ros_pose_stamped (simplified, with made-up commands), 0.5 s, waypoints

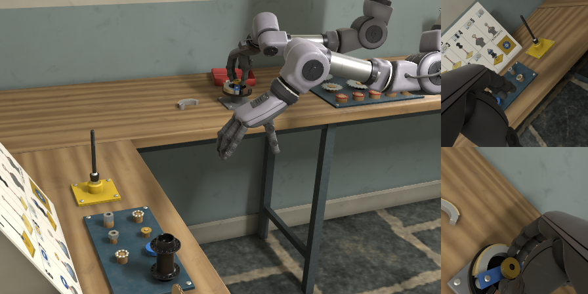R 496 -297 865, 0 1 -100, 47 -89 -1, 33, tips 15 23 124, 23 71 125, 5 71 125, -11 40 66, -27 38 59. L 592 425 960, 0 0 -100, -100 0 0, 96, tips 15 12 123, 26 -105 124, 5 -106 125, -16 -106 122, -40 -102 103. Base. Camera 836 1590 1524, -14 -89 -43, -99 13 5
right_pose: {position: {x: 0.4955, y: -0.2968, z: 0.8653}, orientation: {x: -0.971, y: -0.240, z: -0.001, w: 0.007}}
right_gripper: {position: 0.0334}
right_thumb: {thumb_x: 0.0151, thumb_y: 0.0227, thumb_z: 0.1239}
right_index: {index_x: 0.0226, index_y: 0.0710, index_z: 0.1252}
right_middle: {middle_x: 0.0050, middle_y: 0.0712, middle_z: 0.1252}
right_ring: {ring_x: -0.0113, ring_y: 0.0404, ring_z: 0.0659}
right_little: {little_x: -0.0271, little_y: 0.0379, little_z: 0.0592}
left_pose: {position: {x: 0.5924, y: 0.4247, z: 0.9596}, orientation: {x: -0.707, y: 0.707, z: 0.000, w: 0.001}}
left_gripper: {position: 0.0960}
left_thumb: {thumb_x: 0.0150, thumb_y: 0.0120, thumb_z: 0.1231}
left_index: {index_x: 0.0259, index_y: -0.1054, index_z: 0.1244}
left_middle: {middle_x: 0.0050, middle_y: -0.1062, middle_z: 0.1253}
left_ring: {ring_x: -0.0161, ring_y: -0.1063, ring_z: 0.1217}
left_little: {little_x: -0.0397, little_y: -0.1020, little_z: 0.1032}
base: {forward: 0.0000, left: 0.0000, turn_left: 0.000}

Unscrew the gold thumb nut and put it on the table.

right_pose: {position: {x: 0.4975, y: -0.2968, z: 0.8662}, orientation: {x: -0.956, y: 0.292, z: 0.000, w: 0.001}}
right_thumb: {thumb_x: 0.0150, thumb_y: 0.0225, thumb_z: 0.1239}
right_index: {index_x: 0.0224, index_y: 0.0710, index_z: 0.1251}
right_middle: {middle_x: 0.0050, middle_y: 0.0713, middle_z: 0.1251}
right_ring: {ring_x: -0.0114, ring_y: 0.0404, ring_z: 0.0660}
right_little: {little_x: -0.0272, little_y: 0.0379, little_z: 0.0593}
left_pose: {position: {x: 0.5926, y: 0.4247, z: 0.9597}, orientation: {x: -0.707, y: 0.707, z: 0.000, w: 0.000}}
